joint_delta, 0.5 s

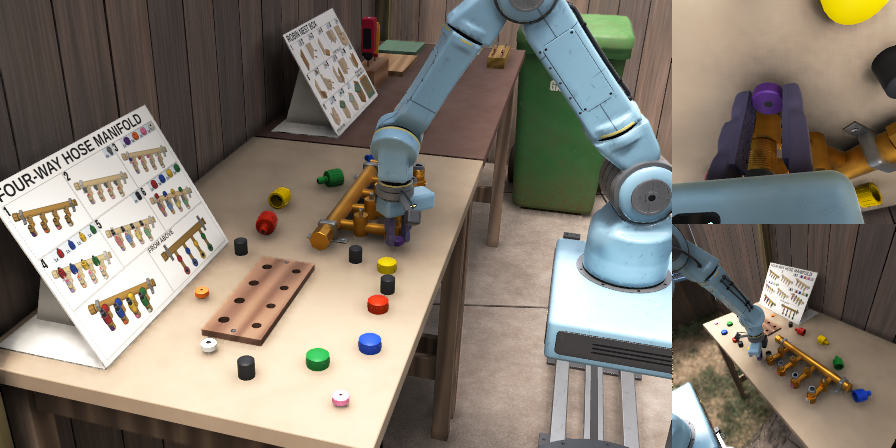R joints -15 30 -4 121 -4 33 44, 479 90 29, 1 0 -100, 70 72 1, 22. Torso joints 493. Camera 204 1311 662, 27 -86 -44, -95 -30 0

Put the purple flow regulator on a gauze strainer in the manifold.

R604426585455394644160492
